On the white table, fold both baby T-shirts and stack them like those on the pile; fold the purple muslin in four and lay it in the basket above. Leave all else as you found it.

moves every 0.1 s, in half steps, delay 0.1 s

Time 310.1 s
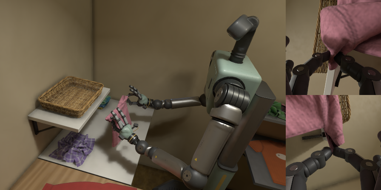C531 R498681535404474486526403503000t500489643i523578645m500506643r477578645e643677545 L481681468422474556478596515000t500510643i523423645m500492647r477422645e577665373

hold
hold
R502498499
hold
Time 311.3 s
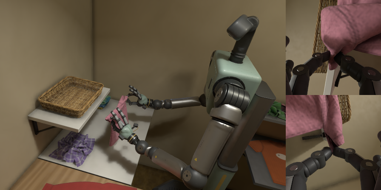C531 R498681535404474486526403503000t500489643i523578645m500506643r477578645e643677545 L481681468422474556479597515000t500510643i523423645m500492647r477422645e577665373

hold
hold
R505498504500500496500 L504496495499500498500
R507498508500502493500 L504496491497500495500
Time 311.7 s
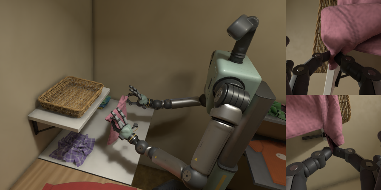C531 R498681535404474486525403504000t500489643i523578645m500506643r477578645e643677545 L481681468422474556479597515000t500510643i523423645m500492647r477422645e577665373

R510496510500502493500 L505496488496498493500
R510496510500502493500 L505496488496498493500
R510496510500502493500 L505496488494498494500
R502498499500500500500 L501498502500500500500
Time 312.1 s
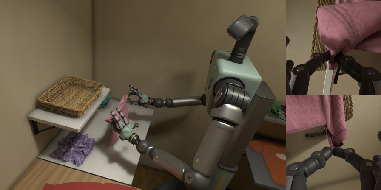C531 R499681537403480487520402503000t500489643i523578645m500506643r477578645e645677546 L482681466420480556484598512000t500510643i523423645m500492647r477422645e578663370

R498500497 L501498506501500502500
L499500503
R501498502500500500500
hold
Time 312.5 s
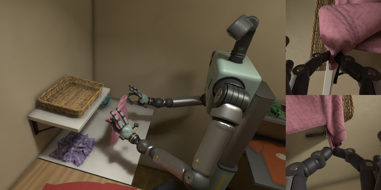C531 R499681536403480487520402503000t500489643i523578645m500506643r477578645e645677546 L482681467420480556484598512000t500510643i523423645m500492647r477422645e577663370

hold
hold
hold
hold
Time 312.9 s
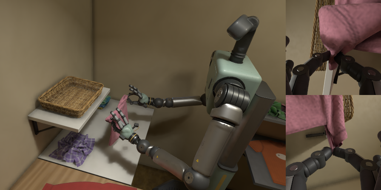C531 R499681536403480487520402503000t500489643i523578645m500506643r477578645e645677546 L482681467420480556484598512000t500510643i523423645m500492647r477422645e577663370

hold
hold
hold
hold
hold
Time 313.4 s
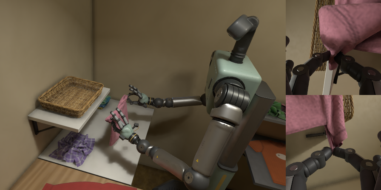C531 R499681536403480487520402503000t500489643i523578645m500506643r477578645e645677546 L482681467420480556484598512000t500510643i523423645m500492647r477422645e577663370

hold
hold
hold
R503498501501500497500 Lt500479489i500501501m500535476r500501501
Lt500485493m500528483
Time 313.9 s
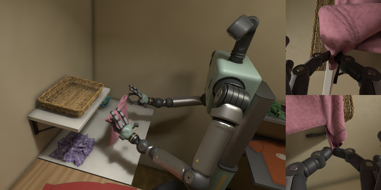C531 R499681536403480487520402503000t500489643i523578645m500506643r477578645e645677546 L482681467420480556484598512000t500510643i523423645m500492647r477422645e577663370

Lt500489496m500522488
Lt500492497m500518491
L502496499t500493498m500515493
L501496495t500494498i500499500m500513494
L500498493t500495499i500499499m500511495r500499499
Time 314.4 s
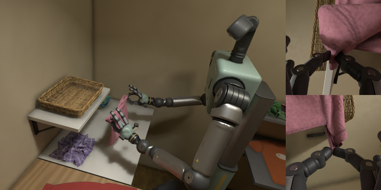C531 R499681536403481487519402503000t500489643i523578645m500506643r477578645e645676546 L482681466420480556484598512001t500511644i523423646m500492648r477423646e577663370

L500498493499500498500t500496498i500498499m500510495r500498499
L500498493t500496499i500496498m500509496r500496498
L500498493i500494497r500494497
L501500495i500494497m500508497r500494497
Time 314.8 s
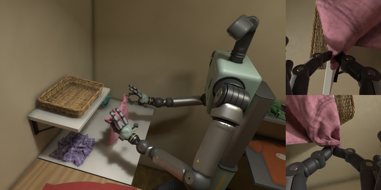C531 R499681537403481487519402503000t500489643i523578645m500506643r477578645e645676546 L481681465420481556485598511001t500511645i523420644m500493647r477421644e577662368

L501498495t500496499i500494497m500507497r500494497
L501498495i500495497r500495497
L501498495i500496498r500496498
L501498495i500497498r500497498
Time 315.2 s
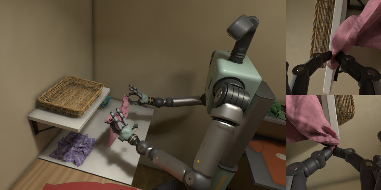C531 R499681536403481487519402503000t500489643i523578645m500506643r477578645e645676546 L481681464420481556485598511001t500511645i523414641m500493647r477414641e578661368

L500498493i500497498r500497498
L500498493
L501498495r500498499
L501498495
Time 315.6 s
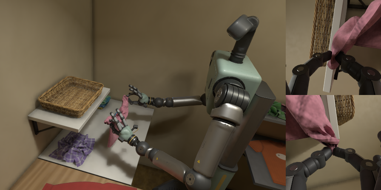C531 R499681536403481487519402503000t500489643i523578645m500506643r477578645e645676546 L481681462420481556485598511001t500511645i523411639m500493647r477411639e578661367

L500498493
Li500499500
hold
hold
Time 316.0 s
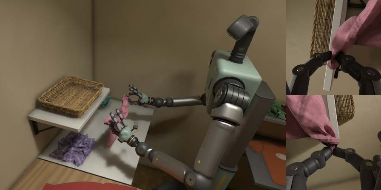C531 R499681536403481487519402503000t500489643i523578645m500506643r477578645e645676546 L480681461420481556485598511001t500511645i523409638m500493647r477410638e578660366

Li500499499
hold
hold
Li500501500
R503498501500502500500 L503498498t500495498i500501500m500510496r500499499
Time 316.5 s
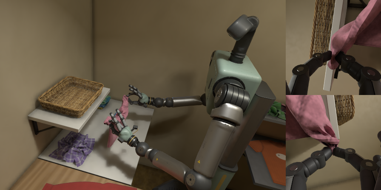C531 R499681536403481487519402503000t500489643i523578645m500506643r477578645e645676546 L480681461420481556485598511001t500511645i523408638m500493647r477410639e578660366

R507496505501504495500 L505496493498498497500t500487494m500522489
R514494508501506490500 L507494484493494492500t500477488i500502501m500534477r500502501
R517494509501508486500 L510494481491494489500t500472483i500504503m500541469r500506504
R517494509501510486500 L509492479490494487500i500505503
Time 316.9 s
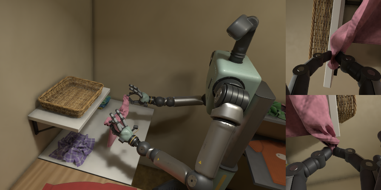C531 R500681538401486490514401502000t500489643i523578645m500506643r477578645e647676546 L481681459418486555488599508000t500511645i523410638m500493647r477410638e578659364

R515492510501508486500 L507492480492494486500i500506504r500507504
R515494510501508486500 L507494480493494488500i500507504r500506503
R515492510503510485500 L508494482491494489500i500507503r500505503
R515492510501508486500 L509494483491494489500i500505502r500505502
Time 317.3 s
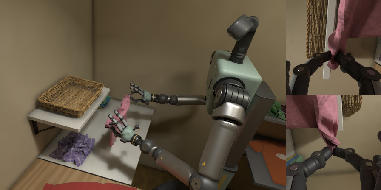C531 R503680540400498497502400500000t500489643i523578645m500506643r477578645e652676545 L482680454414497552498600502000t500510645i523417643m500493647r477418643e579655358

R511496507499506491500 L506494487493496492500i500503502
R505498504
hold
hold
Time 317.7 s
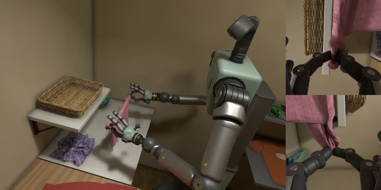C531 R505679541400503500497400500000t500489643i523578645m500506643r477578645e654675543 L483679452413503550503600498000t500510645i523421645m500493647r477422645e580652355

hold
Li500500499
R505496501
R507496500
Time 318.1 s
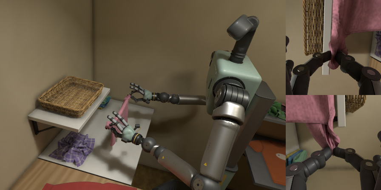C531 R504679541400503500497400500000t500489643i523578645m500506643r477578645e654676543 L483679452413503550503600498000t500510645i523422645m500493647r477422645e580652355

Li500501500
Li500501501
hold
hold
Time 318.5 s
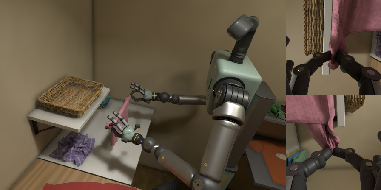C531 R505679541400503500497400500000t500489643i523578645m500506643r477578645e654675543 L483679452413503550503600498000t500510645i523422645m500493647r477422645e580652355

hold
R504498502502500499500 L502498496
R503498505 L503498494
R504498507499500498500 L502498492499500498500
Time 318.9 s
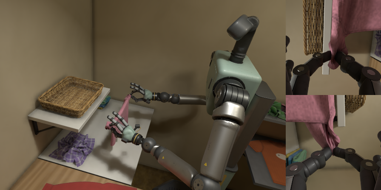C531 R505679541400504500496400499000t500489643i523578645m500506643r477578645e654675544 L483679452413503550503600498000t500510645i523423646m500493647r477422645e580652355

R506498506499500498500 L501496490
R506498506501502497500 L501496490499500498500
R506498506 L501498490
R506498506 L499498491499500498500
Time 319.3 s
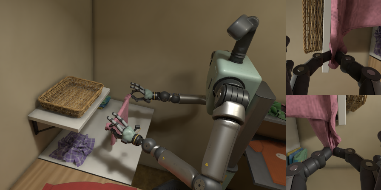C531 R505679542400505501495400500000t500489643i523578645m500506643r477578645e655675544 L483679450413505550504600497000t500510645i523423646m500493647r477422645e580650353

R504498507499500498500 L499496491
R502498499500500500500 L504496502
hold
hold
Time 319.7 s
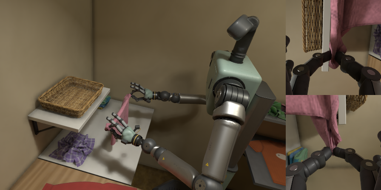C531 R506679542400506501494400500000t500489643i523578645m500506643r477578645e655675545 L483679449414506550505600497000t500510645i523423646m500493647r477422645e580649352

hold
hold
hold
hold
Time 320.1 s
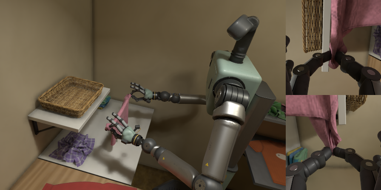C531 R506679542400505501494400499000t500489643i523578645m500506643r477578645e655675544 L483679449413506550505600497000t500510645i523423646m500493647r477422645e580649352

hold
hold
hold
hold
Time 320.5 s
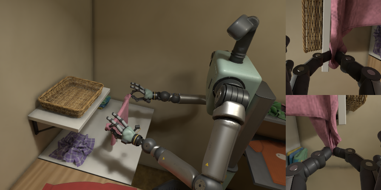C531 R506679542400506501494400499000t500489643i523578645m500506643r477578645e655675544 L483679449413506550505600497000t500510645i523423646m500493647r477422645e580649352

hold
hold
R526504497499502498500 L525502495499498498500
R550508490500504496500 L550506490
R563508485 L563508489499498498500
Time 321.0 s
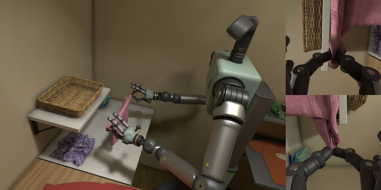C531 R509680542400507502493400500000t500489643i523578645m500506643r477578645e656675544 L486680449413507549506600497000t500510645i523423646m500493647r477422645e581649352

R561506486499504498500 L563508489499498498500
R559508487499504498500 L560508488499498498500
R557510488501504497500 L558510489499498498500
R557510488501502497500 L558510489499498498500
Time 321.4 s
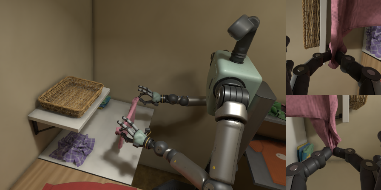C531 R522682538401509505491400500000t500489643i523578645m500506643r477578645e668671540 L499682446413508548508600496000t500510645i523423646m500493647r477422645e587648348

R557508488499502498500 L557508490499498498500
R559508487499504498500 L558508489499498498500
R559508487499504498500 L560508488499498498500
R559510487500504496500 L562510487498498497500e522490490
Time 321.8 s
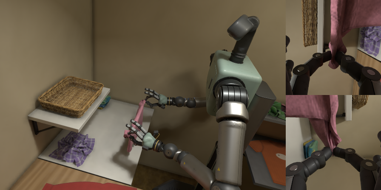C531 R533684535401511507489401501000t500489643i523578645m500506643r477578645e680666537 L511684444412511547510599495000t500511645i523423646m500493647r477422645e593646346

R559512487 L559510491
R553522488500502496500 L553522492498500497500
R546532492499502494500 L547534494497500495500
R544538496499502494500 L544538493497500495500
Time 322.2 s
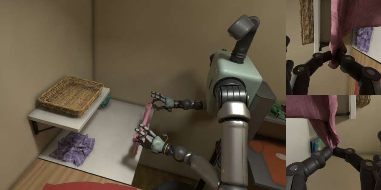C531 R545688533401514509486401501000t500489643i523578645m500506643r477578645e689659534 L523688441412514546513599494000t500511645i523423646m500493647r477422645e598645344

R541540495499502494500 L541540495496500493500
R525544499498504489500 L523544500494498490500
R509550504498504485500 L507550505492496486500
R499554505499502482500 L497552506492494486500
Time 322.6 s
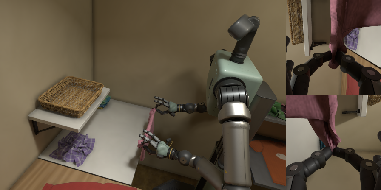C531 R552698532403521511479402503000t500489643i523578645m500506643r477578645e694655532 L530698441413521545519598491000t500511645i523423646m500493647r477422645e603646345

R495554507499502482500 L495552507493494483500
R496552509497502483500 L497552506493496483500
R500552507496502481500 L499552505491496484500
R501552506498502480500 L499552505491496484500
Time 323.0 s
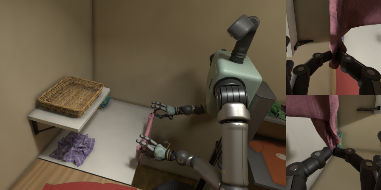C531 R551710533407534511467406505000t500489643i523578645m500506643r477578645e691658531 L529710442415533540530594486000t500511645i523423646m500493647r477422645e604651349

R495548507499502482500 L493548508493496483500e489518518
R474536511498504480500 L472534512492494482500e475516517
R449520516497504479500 L450520517490494478500
R438514520496502477500 L439514519491494477500
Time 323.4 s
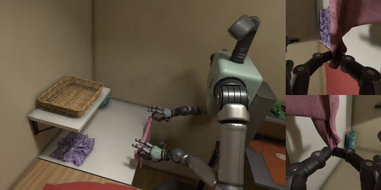C531 R547719535413547513454412507000t500489643i523578645m500506643r477578645e685662530 L525719444418546534543589482000t500511645i523423646m500493647r477422645e601655353

R439514522495502475500 L438512520491494477500
R440512521498504476500 L439510519490494478500
R444510519497504479500 L444508519491494480500
R468506512496502486500 L467504510495496487500
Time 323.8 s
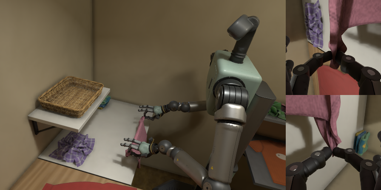C531 R534722539422561513440421510000t500489643i523578645m500506643r477578645e671671530 L511722448426561527557579479000t500511645i523423646m500494646r477422645e593658358

hold
R504498500
hold
hold
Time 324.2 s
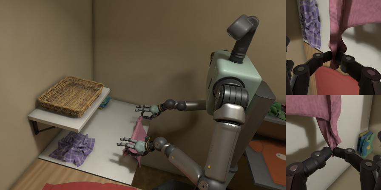C531 R531723540425565513436424512000t500489643i523578645m500506643r477578645e665674531 L509723449428564525561577478000t500511645i523423646m500494646r477422645e590659360

hold
hold
hold
hold
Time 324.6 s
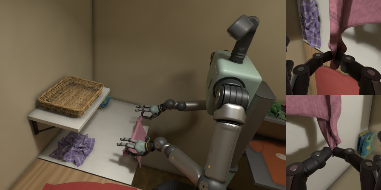C531 R531723540425565513436424512000t500489643i523578645m500506643r477578645e665674531 L508723449428564525561576478000t500511645i523423646m500494646r477422645e590659360

hold
hold
hold
hold
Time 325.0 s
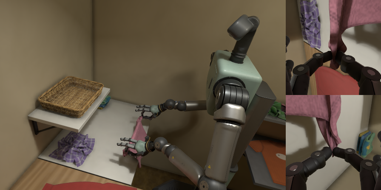C531 R531723540425565513436424512000t500489643i523578645m500506643r477578645e665674531 L509723449428564526561577478000t500511645i523423646m500494646r477422645e590659360

hold
hold
hold
hold
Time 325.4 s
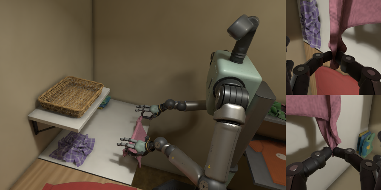C531 R531723540425565513436424512000t500489643i523578645m500506643r477578645e665674531 L509723449428564525561577478000t500511645i523423646m500494646r477422645e590659360

hold
hold
hold
hold
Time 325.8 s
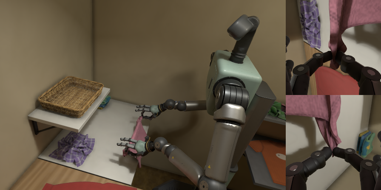C531 R531723540425565513436424512000t500489643i523578645m500506643r477578645e665674531 L509723449428564526561577478000t500511645i523423646m500494646r477422645e590659360

hold
R503508501501500497500 L501508502499500498500
R501516502500500496500 L502518503500498496500
R501520502500502496500 L502522503499496494500
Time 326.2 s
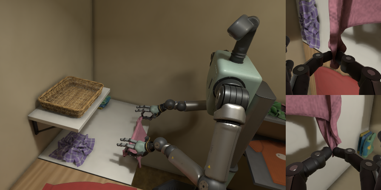C531 R531724540426566513435425511000t500489643i523578645m500506643r477578645e664674531 L509724449428565525561576478000t500511645i523423646m500494646r477422645e589660360

R501520502500502496500 L501520502499498494500
R502520499500502496500 L503520501497498495500
R503520498499500494500 L505520501499498494500
R511520498498500492500 L510520501498498492500
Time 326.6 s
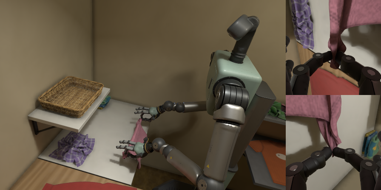C531 R531729540428568514433427513000t500489643i523578645m500506643r477578645e662674530 L509729450431569523565573479000t500511645i523423646m500494646r477422645e589661363

R516518500498502492500 L515518498498498492500
R520518498499502491500 L519518496498498492500
R520518495499502491500 L520518495497498490500
R520518495498502492500 L520518495497498490500
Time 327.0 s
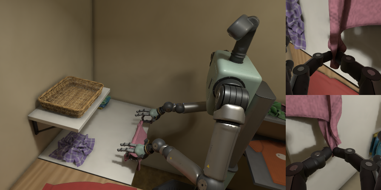C531 R534734539433573514428432514000t500489643i523578645m500506643r477578645e662675530 L512734449435573521570568478000t500511645i523423646m500494646r477422645e590662364

R519518496497502490500 L519518496497498490500e498500501
R518520499497502488500 L517520497497498490500
R518518499497502488500 L515518498496498489500
R517518497497502488500 L518518499496496486500
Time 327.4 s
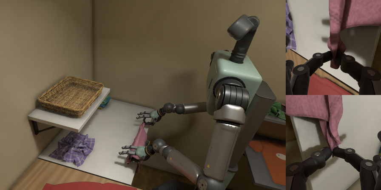C531 R538738539439578513423438516000t500489643i523578645m500506643r477578645e662675529 L515738448440578518575562478000t500511645i523423646m500494646r477422645e590663364

R517516497496502486500 L518516499496496486500
R517516497496502486500 L519518496496496486500
R516516500496502486500 L517516497496496486500
R516518500497502488500 L516516500496498486500
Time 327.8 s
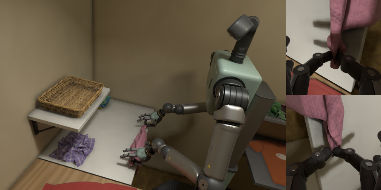C531 R541742538447584512418446519000t500489643i523578645m500506643r477578645e661675528 L519743448448584514582554479000t500511645i523423646m500494646r477422645e592664366

R516516500497502488500 L515516498496498489500
R511510498499502491500 L510510497498498492500
hold
hold
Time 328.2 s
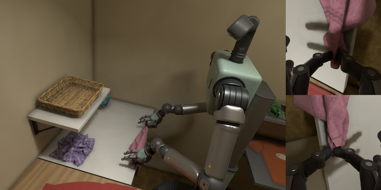C531 R543745537454588512414453521000t500489643i523578645m500506643r477578645e659676528 L521745447454588512586547479000t500511645i523423646m500494646r477422645e593666368

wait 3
R501500502
hold
R501500502
hold
hold
R500506500497500495500 L500506500497500495500
